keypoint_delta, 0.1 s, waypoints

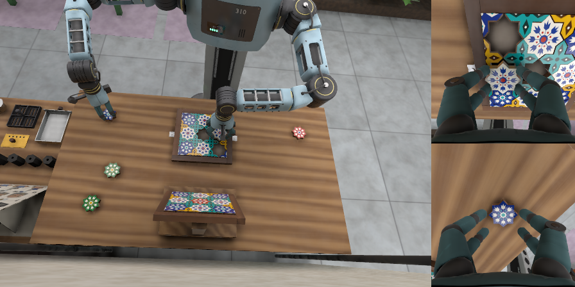R -371 847 523, 0 100 0, -49 0 87, 52, tips 19 -34 130, 19 34 131, -19 34 131, -19 -34 131. L 86 851 441, 0 100 0, -100 0 3, 39, tips 19 27 131, 19 -28 131, -19 -28 131, -19 27 131. Base. Camera 897, 7 91 42, 100 -8 0

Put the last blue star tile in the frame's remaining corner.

R500520500502500497498500504t500501500i500500500m500500500r500500500 L502502500515500500485500501t500489497i500518495m500517495r500483495 B499499501
